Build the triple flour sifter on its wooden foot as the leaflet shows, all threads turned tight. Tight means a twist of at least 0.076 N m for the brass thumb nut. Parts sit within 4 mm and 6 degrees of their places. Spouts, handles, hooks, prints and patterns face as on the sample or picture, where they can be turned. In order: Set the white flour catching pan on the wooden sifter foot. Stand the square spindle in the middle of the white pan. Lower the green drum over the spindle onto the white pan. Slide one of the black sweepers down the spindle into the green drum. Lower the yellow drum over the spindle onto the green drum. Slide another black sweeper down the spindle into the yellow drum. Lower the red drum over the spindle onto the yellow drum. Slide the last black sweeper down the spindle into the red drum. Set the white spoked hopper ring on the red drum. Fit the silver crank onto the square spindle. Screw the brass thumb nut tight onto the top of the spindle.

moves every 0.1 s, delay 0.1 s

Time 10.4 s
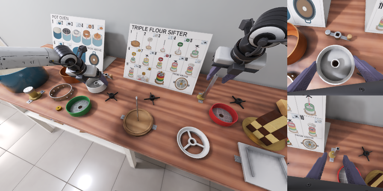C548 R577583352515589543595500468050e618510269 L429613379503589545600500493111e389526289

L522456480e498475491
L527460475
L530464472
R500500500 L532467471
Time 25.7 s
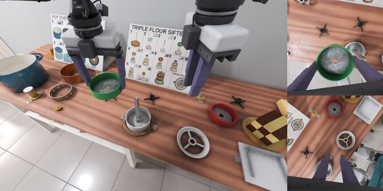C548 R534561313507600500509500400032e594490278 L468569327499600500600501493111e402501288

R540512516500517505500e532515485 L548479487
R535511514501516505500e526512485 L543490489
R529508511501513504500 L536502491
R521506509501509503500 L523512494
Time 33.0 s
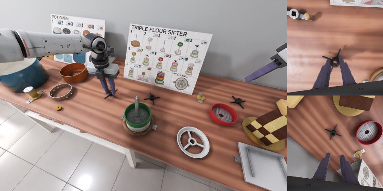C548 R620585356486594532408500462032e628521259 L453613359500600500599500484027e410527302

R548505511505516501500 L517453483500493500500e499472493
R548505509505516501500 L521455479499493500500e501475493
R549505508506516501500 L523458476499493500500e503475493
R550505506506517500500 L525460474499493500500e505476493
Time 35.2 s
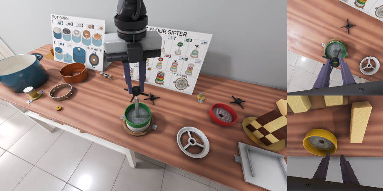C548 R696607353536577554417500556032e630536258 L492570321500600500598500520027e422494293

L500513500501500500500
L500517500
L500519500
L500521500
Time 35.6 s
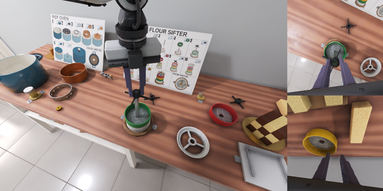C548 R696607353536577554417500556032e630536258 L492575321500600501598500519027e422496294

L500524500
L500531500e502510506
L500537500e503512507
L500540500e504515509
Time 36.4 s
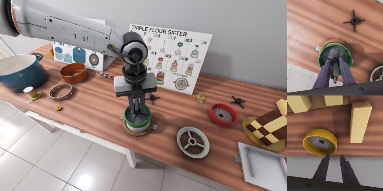C548 R696607353536577554417500556032e630536258 L492602321500600501598500520027e425506300

L500510500
L500505500
hold
L500500500
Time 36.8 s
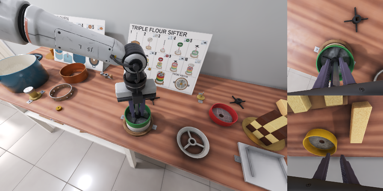C548 R696608353536577554417500556032e630536258 L492607321500600501598500519027e426509302

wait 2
R500508500 L500500500500500500517
R501516500
R501519501
R500518500
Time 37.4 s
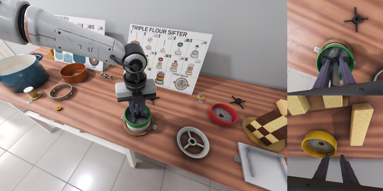C548 R696611353536577554417500556032e630538259 L492607321500600501598500519027e426509302

R500513500
R500509500
hold
hold
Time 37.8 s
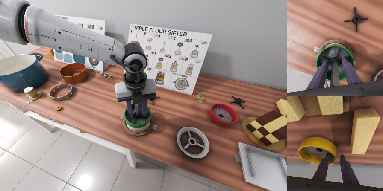C548 R696617353536577554417500556032e629542261 L492607321500600501598500519044e426509302

hold
R500500500500500500468
hold
hold
hold
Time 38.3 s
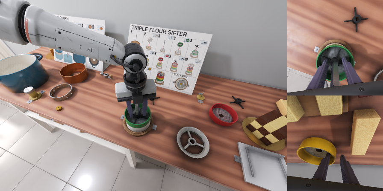C548 R696617353536577554417500556017e629542261 L492607321500600501598500519044e426509302

hold
hold
hold
hold
R500488500500498500500 L500487500
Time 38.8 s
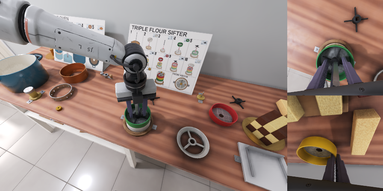C548 R696617353536577554417500556005e629542261 L492607321500600501598500519044e426509302

R498475501500494500500 L500474502
R492462501500489500500 L499464510
R485457502500484500500 L499461522
R476458503500481500500 L497469536
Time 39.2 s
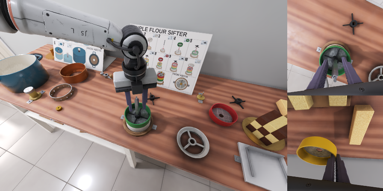C548 R694605354529576557411500545005e631538257 L491596324500600501598500519044e424505300

R468462504500481500500 L493480545e507502502
R462468504500481500500 L481487545
R457473504500481500500 L470488540
R453479504500482500500 L463489532
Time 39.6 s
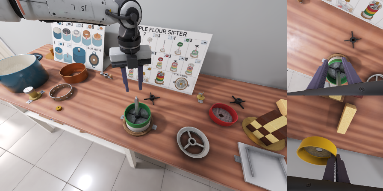C548 R680590355512576563402501518005e633533248 L485587342500600500598500519044e425506300

R450484504500482501500 L462491525
R449488504500481501500 L470493516
R449490503500481501500 L481496509
R449492503500481500500 L491498505
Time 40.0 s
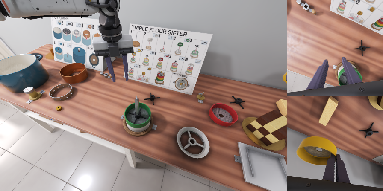C548 R658583357494576564400500491005e635533243 L472583351500600500598500519044e418508299

R449494503500481500500
R448495503499481501500e498496505 L500500500
R448495503500481501500e498494508
R448494502500481500500
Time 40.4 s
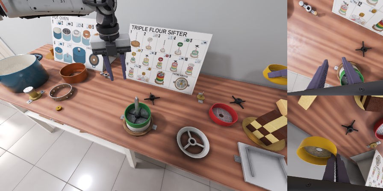C548 R636580358476577560407500463005e635532244 L470583352500600500598500519044e417508299

R449494500500482500500
R449494499500482500500
R449494498500481501500
R449494496500481501500
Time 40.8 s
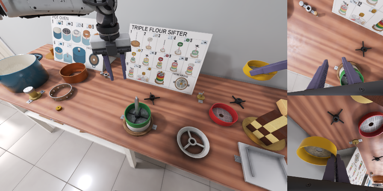C548 R613577357461577551421501439005e634530247 L470582352500600501598500519044e417508299

R450494493500481500500
R450494491500482500500
R451494490499482500500e494492515
R451494488500481500500
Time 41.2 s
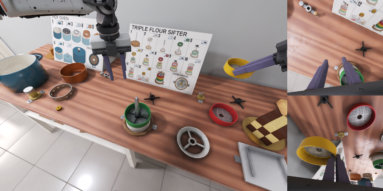C548 R591575354448577538441500420005e632529253 L470582352500600501598500519044e417508299

R451494486500481500500
R452494484500482501500
R453494483500482501500
R454494481500481500500
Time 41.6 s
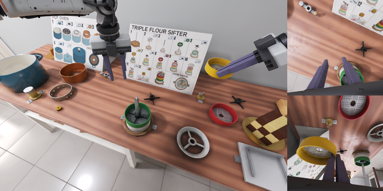C548 R570572347440577523465500406005e629527259 L470583352500600501598500519044e417508299

R454494480500481500500e490492517
R455494478500481500500
R456494477500482500500
R456494477499482501500
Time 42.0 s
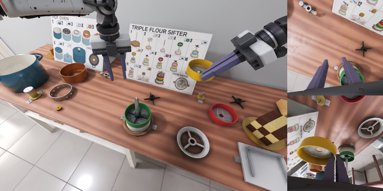C548 R548570337436577502497500400005e624524268 L470583352500600501598500519044e417508299

R456494477499482501500
R457494477500481500500
R457494477501481500500e480491522
R457494477500482500500
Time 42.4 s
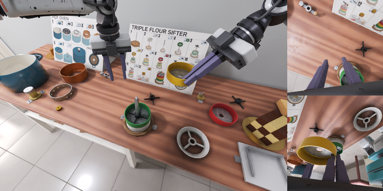C548 R529567326438577484525500403005e616521277 L470583352500600501598500519044e417508299

R457493477500482500500
R458494476500482501500
R459494477500482501500
R461497479500483500500e468495522
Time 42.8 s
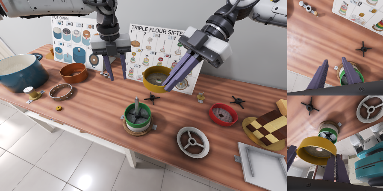C548 R511564316445577468550500414005e604519287 L470583352500600501598500519044e417508299

R465500481500485500500e468496520
R476505487500488501500e477500514
R487508493500493501500
R495506497500497501500
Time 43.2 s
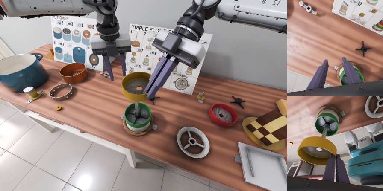C548 R500566310451577458565500424005e595518293 L470583352500600501598500519044e417508299

hold
R501499500500500500500
hold
R500501500
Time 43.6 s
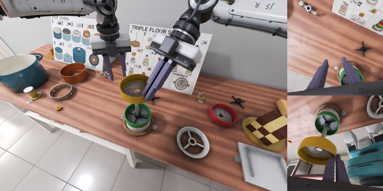C548 R500567309452576457566500425005e593519294 L470583352500600501598500519044e417508299

R499508500
R498515500499500499500
R498519500
R499521500
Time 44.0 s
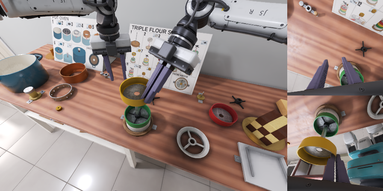C548 R499571309452576457566499425005e593520295 L470583352500600501598500519044e417508299

R500523499
R500527500
R500535501
R500541500e500516502
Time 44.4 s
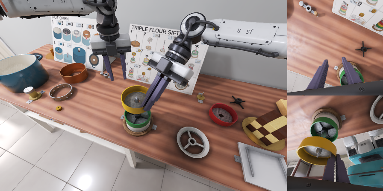C548 R499582309452576457566499425005e593526296 L470583352500600501598500519044e417508299

R500538500
R500530500
R500520500
R501512500
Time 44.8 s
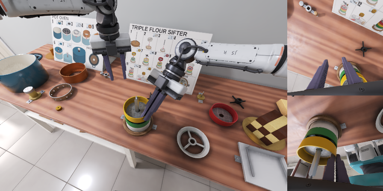C548 R499597309452576457566499425005e592532297 L470582352500600501598500519044e417507299

hold
R500502501
hold
R500501500
R500501500500500500514
hold
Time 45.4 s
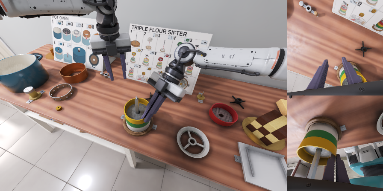C548 R499599309452577457566499425005e592534297 L470582352500600501598500519044e417508299

hold
hold
R500498500
R500487500
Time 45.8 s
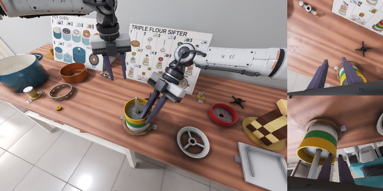C548 R499599309452577457566499425019e592534297 L470582352500600501598500519044e417508299

R501476501500499499500
R510472504502496497500
R522474509505493495540
R535483516506490494540e503483496
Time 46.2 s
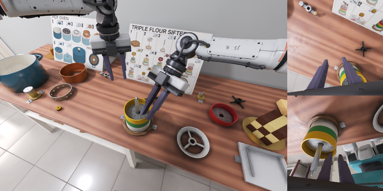C548 R502589311456579457569499427019e593528296 L470582352500600501598500519044e417508299

R546494520507489493540e504487496 L501501501500500500508
R550504522507488493540e506491495 L509505507502500500500
R551508522508488494540 L519510514503500501500
R551510521509488494540 L530516520505501501500
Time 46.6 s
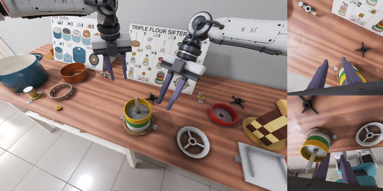C548 R519587318469586459578499438042e595524294 L472583353500600502598500519050e419508299

R552510519509488494540 L539521523507501501500e539510510
R552510515509488494540 L544522519508501501500
R554510512509489494528 L545522512508501501500
R554510509509489495500 L545522500508501501500
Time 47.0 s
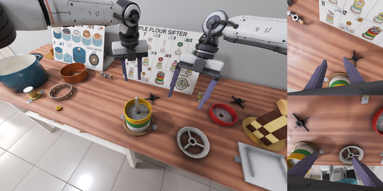C548 R541591327483593467588500453120e601524291 L487591362498599510598500518052e434513304

R553509506510488496500e525498480 L543523491507500501500
R553509502510488496500e527499476 L536527487507501501500
R553510500510488496500e528500472 L527530489507501501500
R552512499510489497500 L515526493505501500500
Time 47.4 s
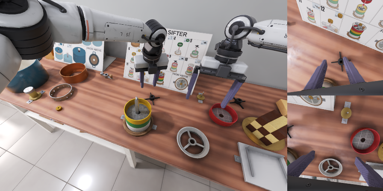C548 R565596330493598479595500469128e612524282 L505602360496598520599500517052e448517305

R550514498510489497500 L506518498
R544518498509489498500 L501509500501500500500
R536522499508490498500
R523521499506493499500
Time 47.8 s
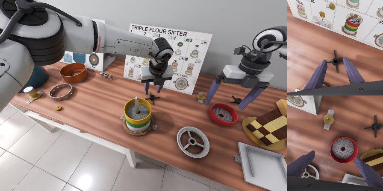C548 R586602329499600493599500486128e624527269 L509610358496597525599500517052e451520305

R510517500504496499500 L500500500
R503509501502498499500
hold
hold
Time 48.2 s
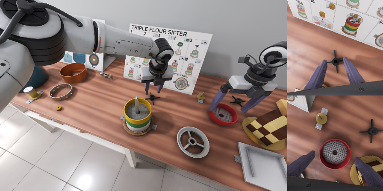C548 R592609329500600500600500493128e627530264 L509611358496597525599500516052e451520305

L500508500
L500515500
L500518500
L501517500
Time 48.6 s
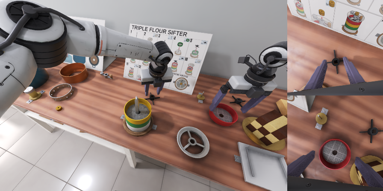C548 R592609329501600500600499493128e627530264 L509614358496597525599500517052e452522305

L500513500
L500508500
L500504500
hold
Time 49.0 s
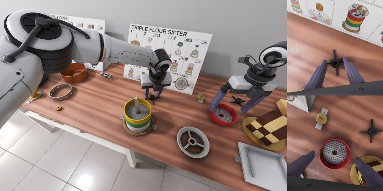C548 R592609329501600500600499493128e627530264 L509619358495597525599500517052e453525306

hold
L500500500500500500471
hold
hold
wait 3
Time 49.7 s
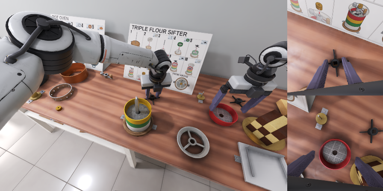C548 R592609329501600500600499493128e627530264 L509620358496597525599500517033e453525306

hold
hold
L500500500500500500495
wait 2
L500486500500501500500
L500471500500503500500
L499457498500506500500e490473496
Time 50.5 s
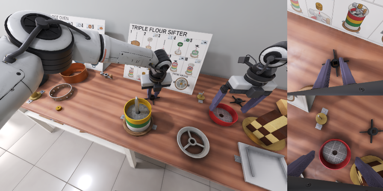C548 R592609329501600499600499493128e627530264 L509618358496597525599500516027e452524305

L498450496500509500500e486468494
L497445493500510500500e483468493
L496446490499510500500e482471491
L493448485499510500500
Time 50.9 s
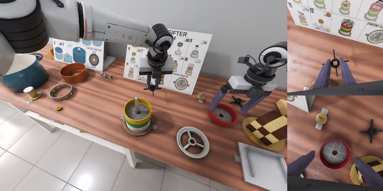C548 R592609329501600500600499493128e627530264 L509597356499596526600500504027e446511303

L490451479499510500500
L486456472500510500500
L483462466500510501500
L480471460499509501500
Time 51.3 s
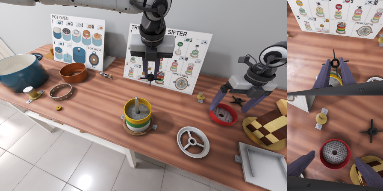C548 R592609329500600499600499493128e627530264 L504575347504596526599499489027e435499298

L478480456499509500500e464482482
L477490456499509500500e465487483
L480498459499508501500e470493486
L487508473499506501500e482500493
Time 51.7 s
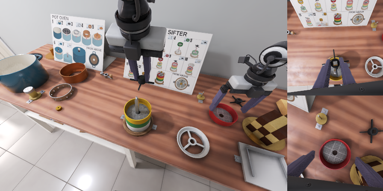C548 R592609329500600500600500493128e627530264 L496566329507596526597500474027e419491290

L494514487499504500500e491503499
L498511496
L499504499499501500500
hold
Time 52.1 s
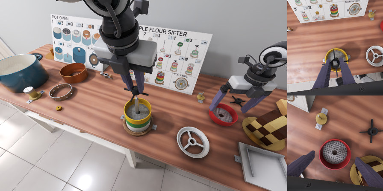C548 R592609329501600500600499493128e627530264 L492569322509596525595500468027e414491288

hold
L501508500
L501515500499500501500
L501518500
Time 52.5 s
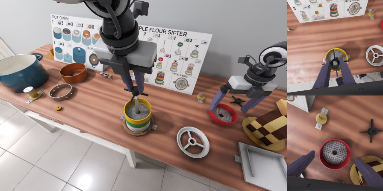C548 R592609329501600500600499493128e627530264 L492571322509597524595500468027e414492289

L500519501
L500522500
L500525500
L500532500e505509508
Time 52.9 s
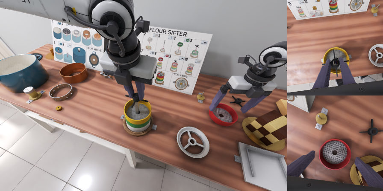C548 R592609329501600500600499493128e627530264 L492579322508597523595500467027e416495291

L500537500e507511509
L500534499e506512509
L500526500e505511507
L500517500e504507505
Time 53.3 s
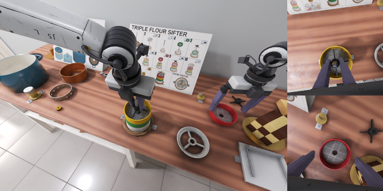C548 R592609329501600500600499493128e627530264 L492594321508597523595500467027e418500295

L500512500
hold
L500501500
hold
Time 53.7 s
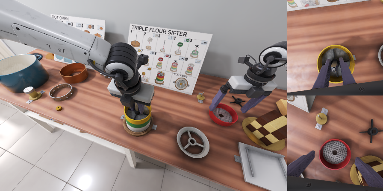C548 R592609329501600500600499493128e627530264 L492599322508597523595500467027e419502297

hold
R500508500 L500500500500500500517
R500515500
R500518500
R500517500501500501500
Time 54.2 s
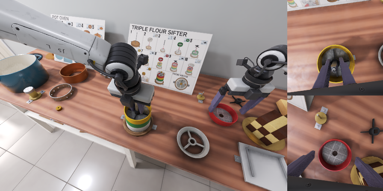C548 R592612329501600499600499493128e627531264 L492599322508597523595500467027e419502297

R500513499
R500508499500500500500
hold
hold
